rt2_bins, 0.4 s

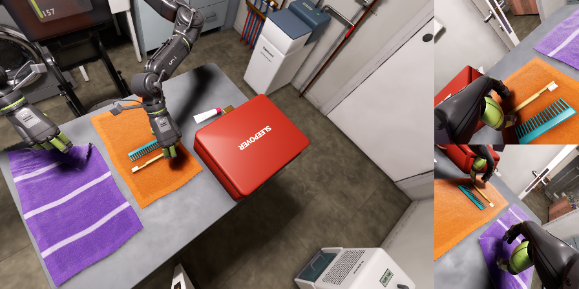R 423 -216 99, -1 1 -100, 98 19 0, 40, tips 15 19 124, 24 75 125, 7 74 125, -10 40 66, -21 39 60. L 601 29 64, 2 0 -100, -100 9 -2, 41, tips 15 -18 124, 24 -75 125, 7 -75 125, -10 -41 62, -21 -39 57. Base. Camera 890 -112 737, -26 39 -88, 62 77 16

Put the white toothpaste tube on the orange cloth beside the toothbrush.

0 128 128 128 128 128 128 148 128 128 128 128 128 128 128 128 128 128 128 128 128 128 128 118 177 155 126 113 121 145 128 128 128 128 128 128 128 128 128 128 128 130 128 128 129 128 128 128
